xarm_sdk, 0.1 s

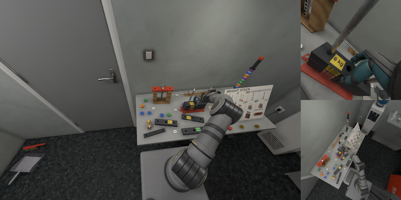R 541 -322 96, 2 4 -100, 100 -8 1, 46, tips 12 11 104, 17 68 105, 4 71 106. Base. Camera 17 149 790, 66 -8 -75, -12 -99 0
arm.set_servo_cartesian([541.3, -322.2, 95.8, 179.3, -2.2, 85.4])
arm.set_gripper_position(483)
arm.move_thumb(11.9, 10.9, 104.5)
arm.move_index(17.1, 67.9, 105.4)
arm.move_middle(4.0, 70.7, 105.6)
base.move(0.0, 0.0, 0.0)

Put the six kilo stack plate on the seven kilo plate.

arm.set_servo_cartesian([539.4, -321.2, 107.3, 179.5, -2.3, 85.4])
arm.set_gripper_position(508)
arm.move_thumb(11.9, 9.9, 104.5)
arm.move_index(17.1, 69.9, 105.4)
arm.move_middle(4.0, 72.1, 105.5)
